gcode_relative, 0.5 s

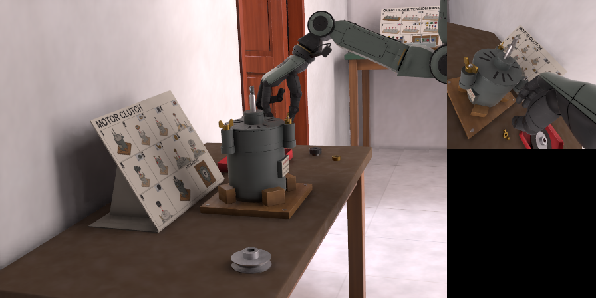R 488 186 197, 0 1 -100, 74 67 0, 30, tips 19 32 149, 31 81 150, 8 81 150, -13 48 80. Camera -480 1599 539, 62 -75 -24, -78 -63 -7

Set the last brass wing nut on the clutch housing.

G91 G1 X24.1 Y-30.5 Z-81.1 A0.2 B0.1 C-19.7 S30.2
